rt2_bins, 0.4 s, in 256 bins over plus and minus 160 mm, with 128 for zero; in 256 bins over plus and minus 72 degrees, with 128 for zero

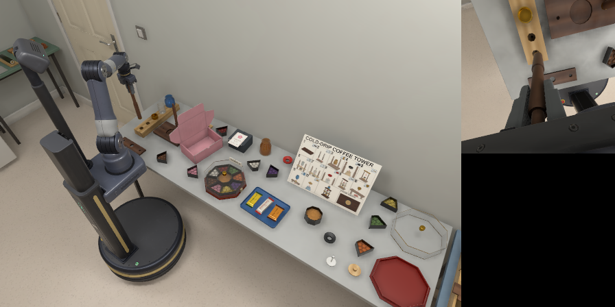R 428 244 349, 0 -1 -100, 3 -100 1, 19. Base. Camera -489 -1210 1476, 54 42 -73, 58 -81 -4

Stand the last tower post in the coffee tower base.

0 165 86 142 128 128 138 255 128 128 128
